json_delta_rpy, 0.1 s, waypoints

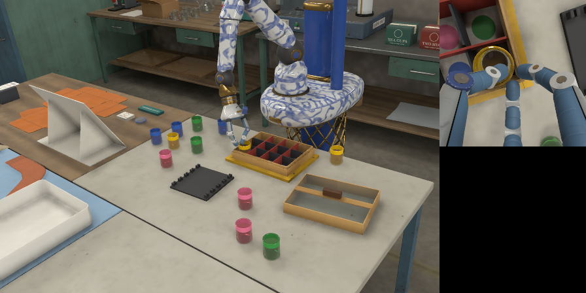R 426 4 78, 21 37 -90, 76 -65 -9, 13, tips 0 -15 147, 12 7 147, -13 7 147. Base. Camera 1557 1038 887, -62 -62 -47, -68 73 -8

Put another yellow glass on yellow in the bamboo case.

{"arm": {"position": {"x": -9.6, "y": 23.7, "z": 42.3}, "rotation": {"roll": -0.1, "pitch": 0.0, "yaw": 0.0}, "grip": 0.26, "thumb": {"thumb_x": 0.0, "thumb_y": -13.3, "thumb_z": 0.0}, "index": {"index_x": 12.3, "index_y": 7.2, "index_z": 0.0}, "middle": {"middle_x": -12.3, "middle_y": 7.2, "middle_z": 0.0}}, "base": {"forward": 0.0, "left": 0.1, "turn_left": 0.0}}
